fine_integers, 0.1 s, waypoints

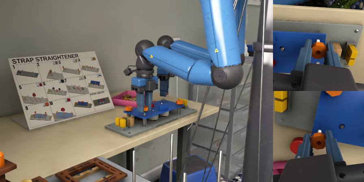R 315 -71 79, 0 0 -100, -14 99 0, 27. L 296 171 74, 0 0 -100, 41 91 0, 27. Base. Camera -185 1143 404, 46 -86 -24, -88 -47 0
31497,-7129,7859,2226,-31329,-65,2672,29575,17133,7371,6502,30705,18,2673,0,0,0

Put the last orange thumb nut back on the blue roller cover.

31471,-7090,7490,5353,-30943,-63,20,29555,17147,7433,6691,30668,36,3,48,-7,2
